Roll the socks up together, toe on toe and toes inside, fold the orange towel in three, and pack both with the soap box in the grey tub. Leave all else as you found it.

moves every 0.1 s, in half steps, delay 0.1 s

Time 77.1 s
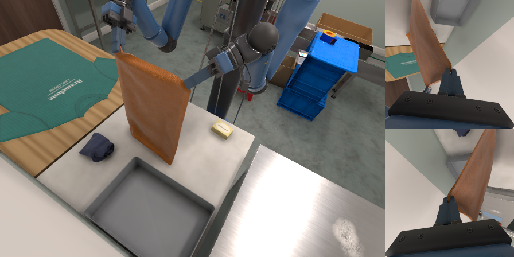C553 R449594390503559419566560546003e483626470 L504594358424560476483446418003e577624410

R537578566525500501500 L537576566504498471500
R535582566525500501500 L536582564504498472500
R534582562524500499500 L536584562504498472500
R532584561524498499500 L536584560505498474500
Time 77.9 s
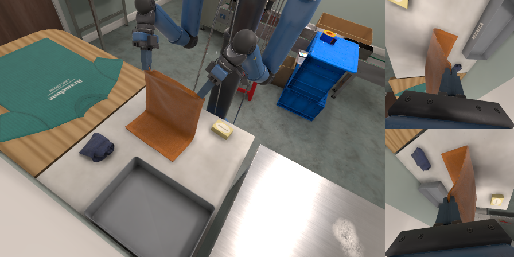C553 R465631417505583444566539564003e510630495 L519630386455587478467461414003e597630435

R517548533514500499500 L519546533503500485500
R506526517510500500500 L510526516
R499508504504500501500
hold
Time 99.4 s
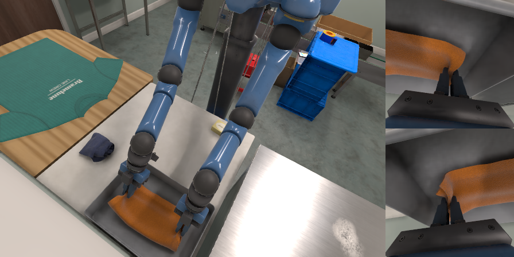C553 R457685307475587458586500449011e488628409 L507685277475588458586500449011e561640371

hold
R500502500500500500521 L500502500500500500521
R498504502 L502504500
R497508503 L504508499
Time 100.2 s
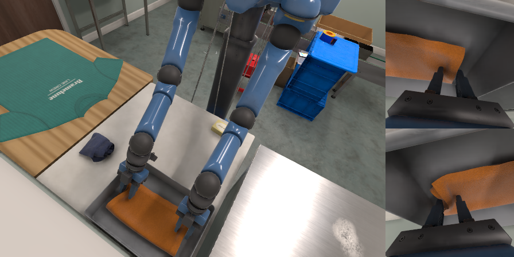C553 R454687308475587458586500449032e486630410 L509687276475588458586500449032e562641370

R491496506 L511496494
hold
R500500502 L500500502
hold
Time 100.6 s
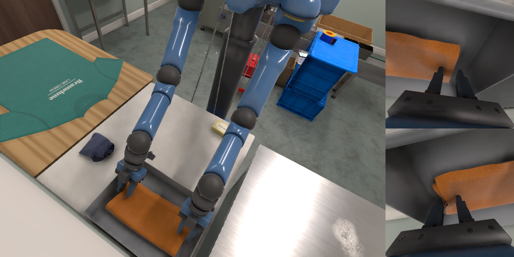C553 R453687309475587458586500449032e486631411 L511687275475588458586500449032e563640370

hold
R500498500 L500498500
R500488500e500488500 L500488500e500488500
R500472500e500472500 L500472500e500472500
R500458502e500462500 L500458500e500462500
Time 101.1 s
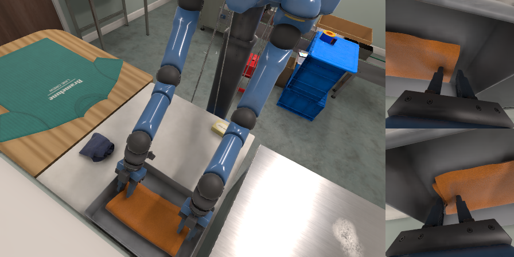C553 R453685309475587458586500449032e486628411 L511685275475588459586500449032e563638370

R500450502e500462502 L500450502e500460500
R500452502e500462500 L500452502e500462500
R500458500e500462500 L500458500e500462500
R500466500e500462500 L500466500e500462500
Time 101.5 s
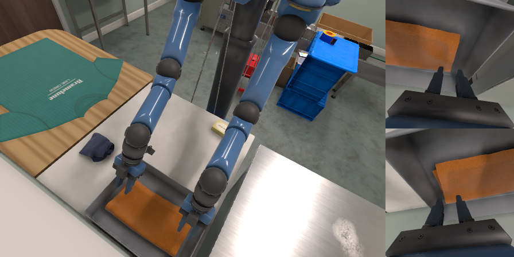C553 R453674309475587458586500449032e486619411 L511674275475587458586500449032e563629370

R500464500e500462500 L500464500e500462500
R500464502e500462500 L500464502e500462502
R500472502e500458500 L500472502e500462502
Re500474500 L500488500
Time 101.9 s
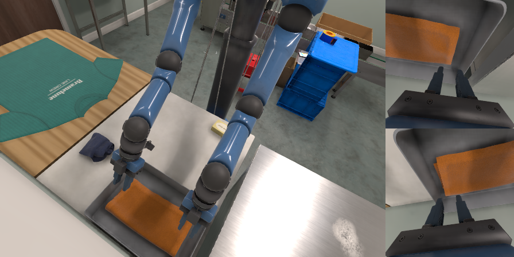C553 R453667309475587458586500449032e486610411 L511667275475588458586500449032e563620370

R500498500 L500498500
L500500500
hold
hold
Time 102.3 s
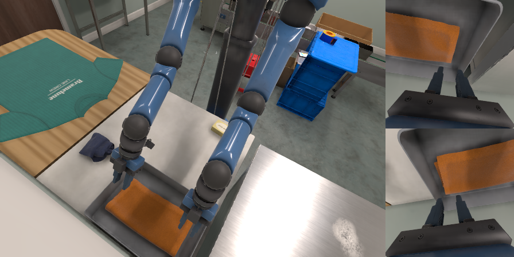C553 R453666309475587458586500449032e486609411 L511666275475588458586500449032e563619370

R495496507501506496506 L507496523500508498507
R489496517501514494515 L517496550499520496521
R485496524502520489500 L524498573498530492500
R481496527503524487520 L529496588498536490531
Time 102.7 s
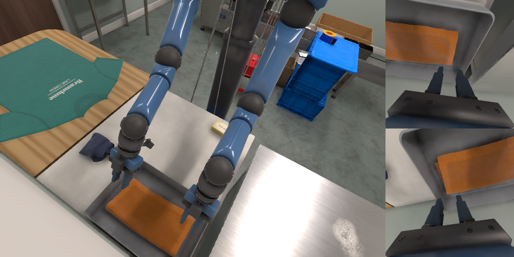C553 R452666311475589461582498443046e485611412 L513666282473588461580498440043e567629377

R476494530505530485500 L532498597500540490500
R473496537504534483514 L534498601499542488516
R472496539504536481500 L534498601499542488500
R472498539506536480512 L534500601500542490509
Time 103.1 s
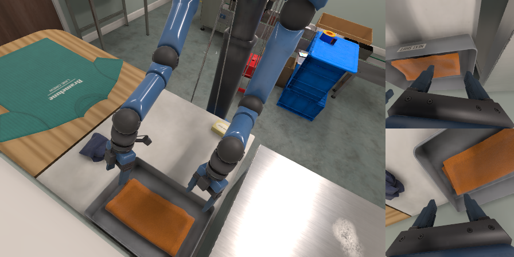C553 R446665318479593469565490425074e481611414 L521665303470590468558491419080e574641390

R470498539506536480500 L535502603500540490500
R472496539504538481506 L535506603500540492504
R470498541504538483500 L533510603499540494500
R469502544505538485500 L534514601499538494500
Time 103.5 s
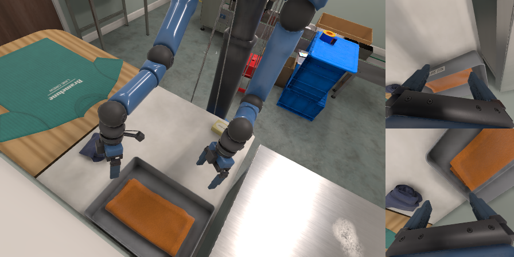C553 R440665327485596477539485409092e476612416 L529666326467592477530486405093e582650405

R467504546504540489500 L534516601499536496500
R465504547504540489500 L532518601499536496500
R464506549504540489500 L532520601499536496500
R464506549504540491500 L534520599500536498500
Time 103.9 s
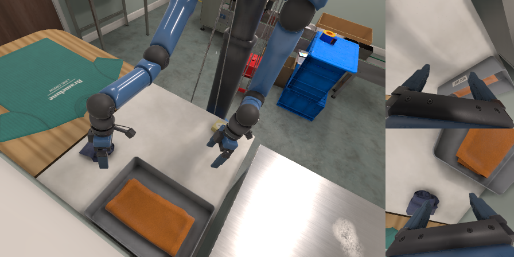C553 R432666338489598484508485401092e471615420 L536669348465592484502484401093e590655421

R466506549504540491500 L534520599500534498500
R464506549504540491500 L534520601500534498500
R465508547504538491500 L534520599500536498500
R467506544502536491500 L534520599499536496500
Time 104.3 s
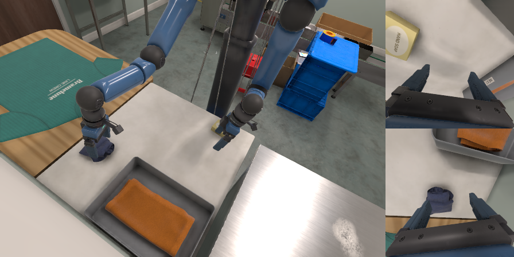C553 R424667349492599490476488404092e467618424 L544674371463593493475483405093e600656440

R472504539503532493500 L534520597499534496500
R477504534503526495500 L531518594500532498500
R483504524503520495500 L527516576500526498500
R489502515501514496500 L520512555500520498500
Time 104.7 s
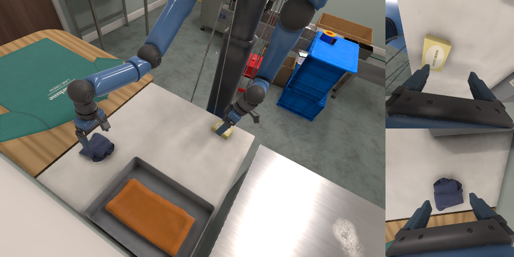C553 R418669357495600493454492412092e464620428 L552678392464593501452483414093e609653457

R493500508 L510506528
hold
hold
hold
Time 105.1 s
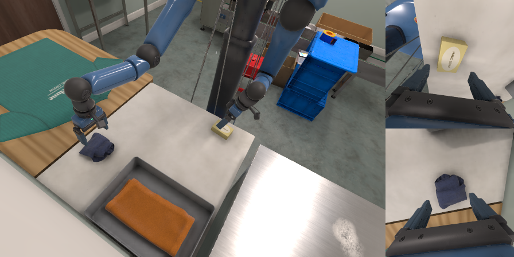C553 R417669358497600494450493414092e463620428 L554679397465594503446483418093e612652460

hold
hold
R500496500
R502496500
hold
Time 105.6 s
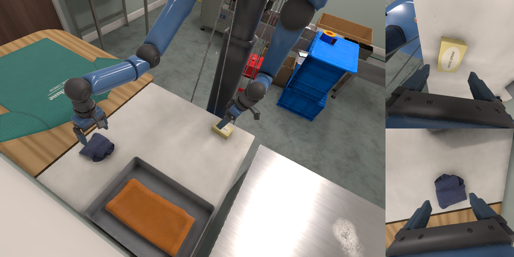C553 R417668358497600494450493414092e463620428 L554679397465594503446483417093e611652460

hold
hold
R500512502 L502510498506504499500
R502524502 L501522496512506497497
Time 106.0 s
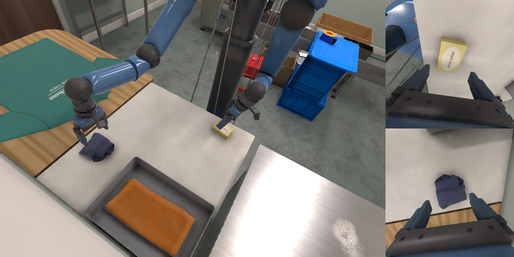C553 R418669358497600494450493414092e464620428 L554680397466594506445485418093e610652459

R502538500 L501530494514506499500
R502546500502498500500 L503534493512506497500
R502548502 L503530497511504495500
R502546502 L502526500510502492497
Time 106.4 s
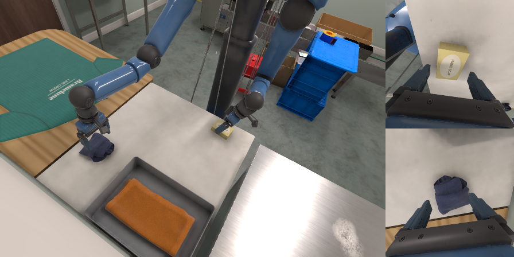C553 R418679358497600495451494413092e464621428 L554687395468593516441494419090e607654455

R500548502 L500524500507500492500
R500548500 L500524500505500495500
R500544500 L500522500
R500540500 L500520500
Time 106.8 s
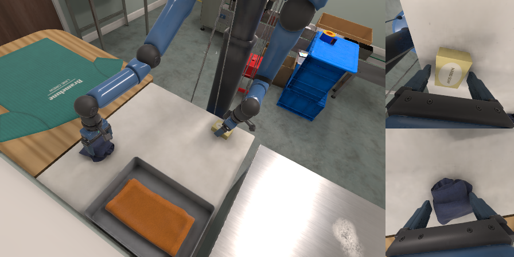C553 R418690359497600495451494413092e464620428 L554693395472594520441500419087e606654453

R500522500 L500512502
R500506500 L500502500500500500497
hold
R500500502500500500497 L500500500
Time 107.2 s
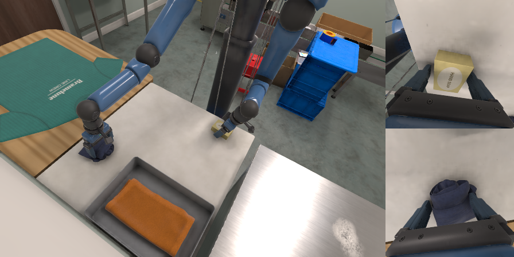C553 R418693358497600494451493413092e463619427 L554694396472594521441500419087e607654453

hold
L500500500500500500497
L500498500500500500497
R500500500500500500497
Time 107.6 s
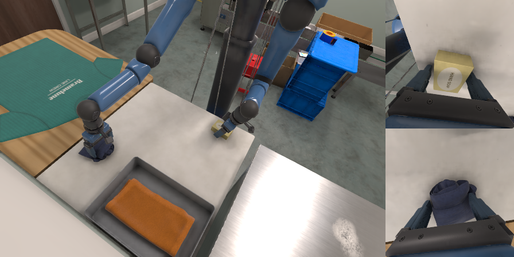C553 R418693359497600494451493413089e463619428 L554694395472594521441500419081e607654453

L500500500500500500497
R500500500500500500497
L500500500498500500497
R500500500500500500497
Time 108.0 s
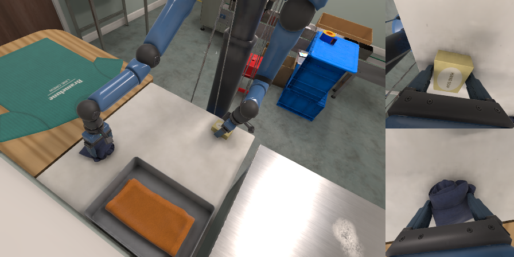C553 R418693358496600494451493413083e463619428 L554694395472594520441500419075e607654453

L500498502500500500497
R500498500500500500497
L500500500500500500497
R500500502500500500497
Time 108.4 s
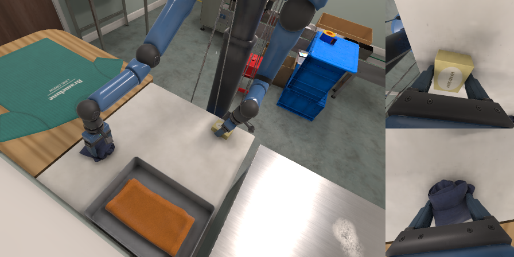C553 R418693358496600494451493413077e463619428 L554694396472594520441500419069e607654453

L500500500500500500497
R500500500502500500497
L500498500500500500497
R500500500500500500497
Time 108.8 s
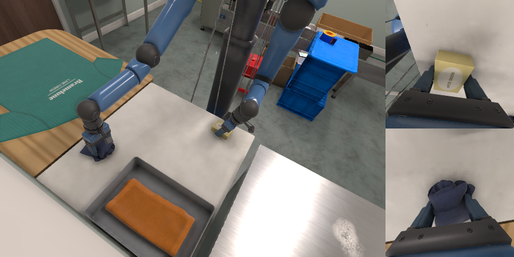C553 R418693358496600495451494413071e463619427 L554694396472594520441500419066e607654453

hold
R500500502500500500497 L500500500500500500497
hold
R502500500500500500497
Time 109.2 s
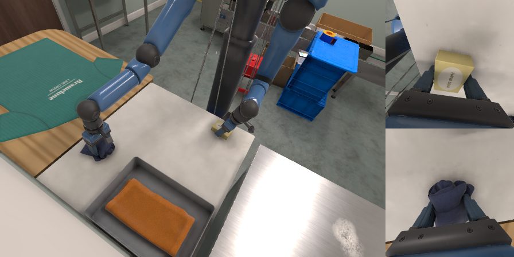C553 R418693359496600494451493413065e463619427 L554694395472594520441500419066e607654453

hold
R500500500500500500497
hold
R500500500500500500497
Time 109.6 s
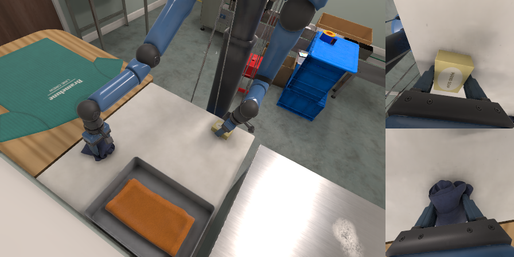C553 R418693358496600494451493413060e463619427 L554694395472594520441500419066e607654453

hold
R500500500500500500497
hold
R500500502500500500497
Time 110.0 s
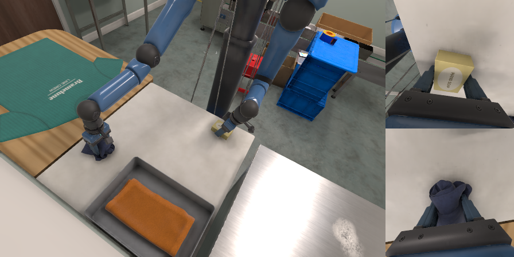C553 R418693358496600494451493413054e463619427 L554694395472594520441500419066e607654453

hold
R500500500500500500497
hold
R500500500500500500497
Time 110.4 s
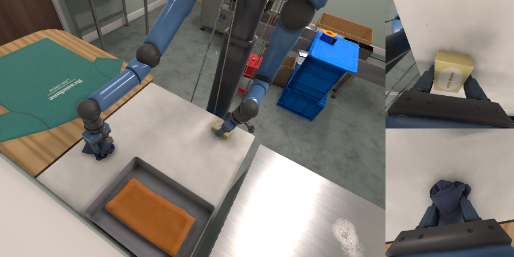C553 R418693358496600494451493413049e463619427 L554694395472594520441500419066e607654453

hold
R500500500500500500497
hold
R500500500500500500497
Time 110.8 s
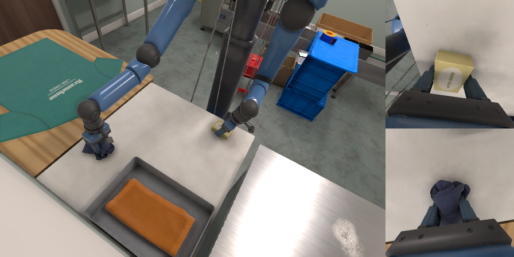C553 R418693358496600494451493413043e463619427 L554694395472594520441500419066e607654453

hold
R500500500500500500497
hold
R500500502500500500497
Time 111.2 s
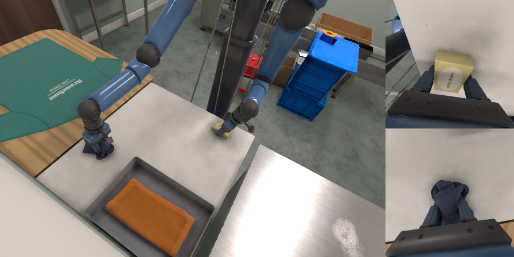C553 R418693358496600494451493413038e464619427 L554694395472594520441500419066e607654453

hold
R500500500500500500497
hold
R500500500500500500497
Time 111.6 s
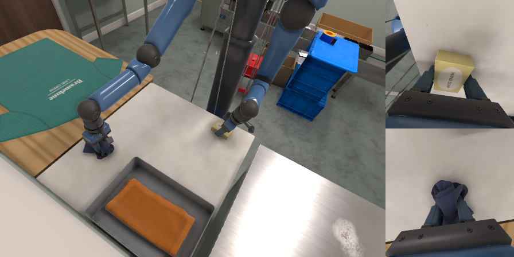C553 R418693359496600494451493413034e464620428 L554694395472594520441500419066e607654453

hold
R500500500500500498497
hold
R500502500500500500497
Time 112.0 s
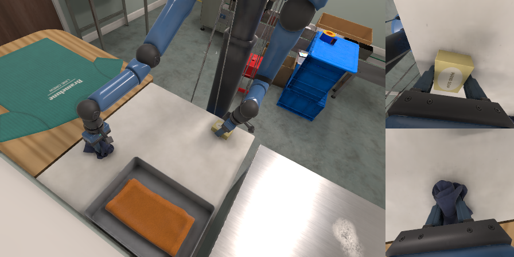C553 R418693358497600494451493413030e463619428 L554694395472594520441500419066e607654453

hold
R500500502500500500497
R500500502
R500502500502500500497
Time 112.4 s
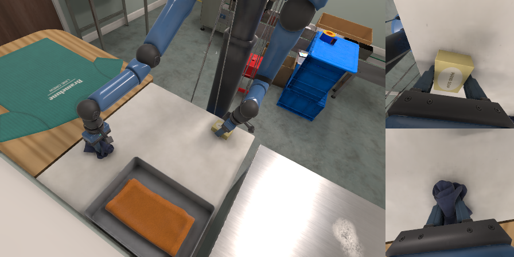C553 R418693359496600494451493413028e463620428 L554694395472594520441500419066e607654453

hold
R500500500500500500497
hold
R500502502500500500497
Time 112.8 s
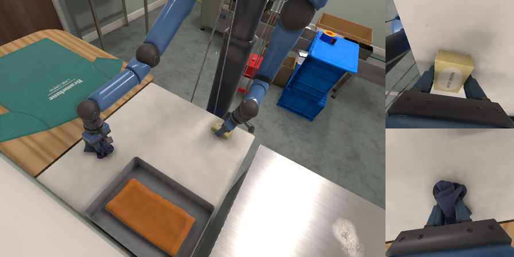C553 R418693359496600494451493413027e463619427 L554694395472594520441500419066e607654453

hold
hold
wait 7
R500472500 L500484500495500505500
R500442500 L500468500492500508500
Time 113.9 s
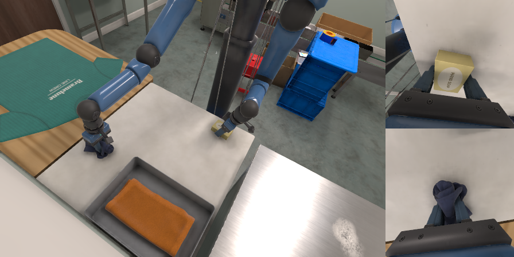C553 R418691359496600495451494413026e464620428 L554693395471594519441497419066e607654454

R500422500500500500497 L500458502492500510500
R504416499500498500500 L500454498492496510500
R514422497499488504500 L492454483495486507500
R525438494498476509500 L485456469501476506500
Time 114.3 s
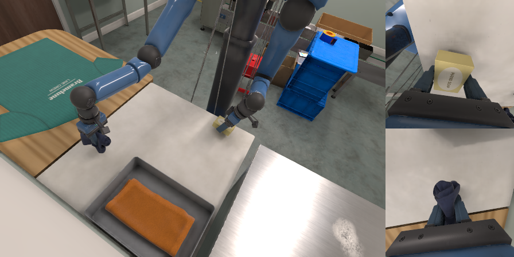C553 R419673358495600494454492411025e465622429 L553683394464592512446489417066e607654456

R539464491499466513497 L479462451503464503500
R546484488500460516500 L475470442507454503500
R550492487498456519497 L475472440509452502500
R551492489498456517500 L475472440508452500500
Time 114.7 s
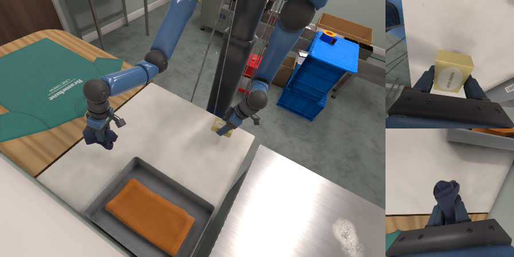C553 R429667356485598489484487402025e474629431 L548676382459591503475493403066e602656446

R551492489498456517500 L475472440506452501500
R550490487498456517497 L474472438505452503500
R551492489498456517500 L476472438501452504500
R552492486498456517500 L476472438499452506500
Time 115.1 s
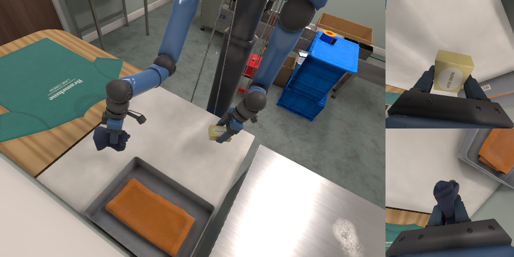C553 R440666353477596481519485403024e482635434 L542670368459591491513496401066e597657435

R552492486498456517500 L476472438497452507500
R550490483498458517497 L475474432497452507500
R546492476497462515500 L468478419499456506500
R539494465499466513500 L459484407499462504500
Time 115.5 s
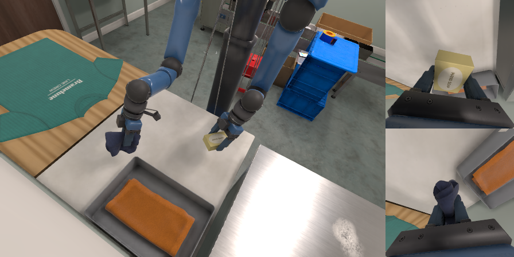C553 R452664349473592471550488414024e489639437 L536664352460589476547497412066e591656425

R529498457498472511500 L454490402498470502500
R521498454498478509500 L452494402498476502500
R519498455499480506500 L452496402498478502500
R519496457499482506500 L452496402498480502500
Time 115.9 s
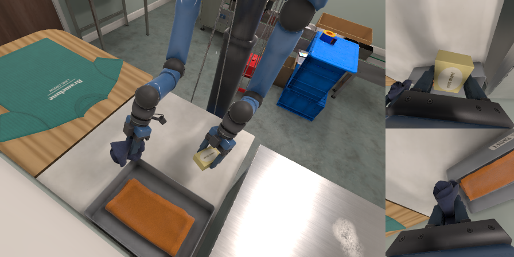C553 R457663339472590466566492426024e491636433 L525663330465588468565498424066e581651408

R517496455497482507500 L452496402498482502500
R519498455497482507497 L452496404499482504500
R519496455499482506500 L452496404497480505500
R517496455499482506500 L454496402497480503500
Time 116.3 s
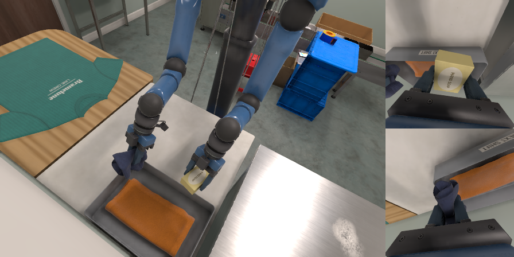C553 R461663328473588461576495435024e492631427 L514663308468587462576499434066e571642393

R517496455497482507500 L454498402498482502500
R519502457497482507500 L455500406498482502500
R518522461499484506500 L459518415498484502500
R513542466499488506500 L464542428498486502500
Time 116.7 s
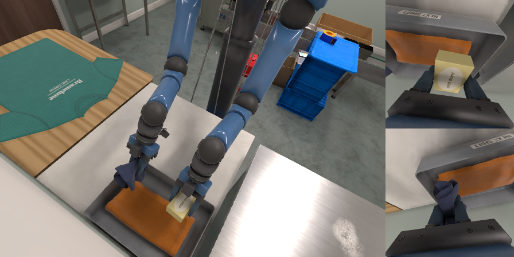C553 R465665319473586457584499446024e493626422 L503664287472586457584500446066e562628379

R508568480499492504500 L478570456
R505588493 L493586485500498500500
R510578498 L502576500
R517554494 L502554502498500500500
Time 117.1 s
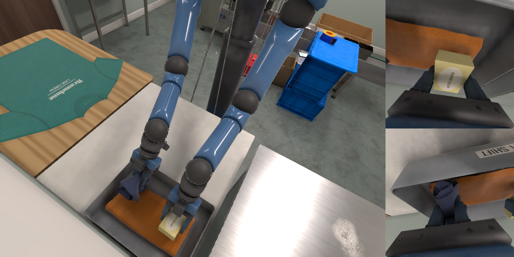C553 R466682315473586456586500448024e494624420 L500681281474586456586500449066e558621374

R524538489 L502540502
R526530486500498500540 L502532502500500500512
R518516490500498500540 L502518502
R508506498500500500540
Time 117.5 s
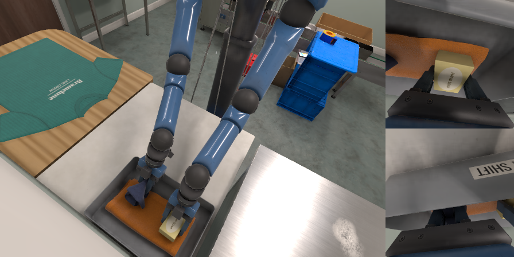C553 R471688312473586456586501449024e495619415 L500688281474586456586500449066e557619373

R500502502500500498540
R498500502500500498540
R498500500500500500540
R500500500500500500530
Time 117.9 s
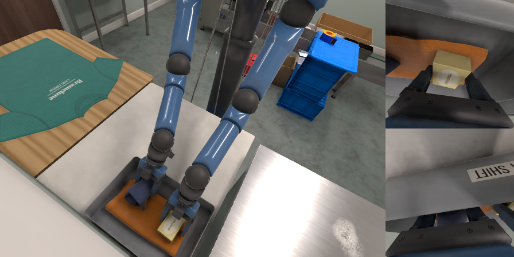C553 R471689313474586456586500449079e495619416 L500688281474586456586500449078e558619373

hold
hold
hold
hold
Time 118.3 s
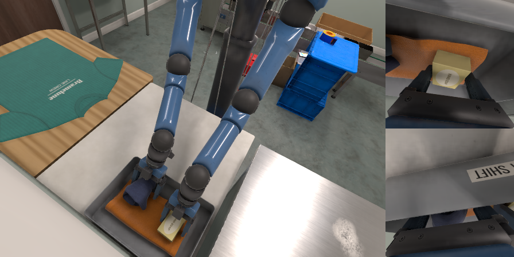C553 R471689313474586456586500449094e495619416 L500688281474586456586500449078e558619373

hold
hold
hold
hold
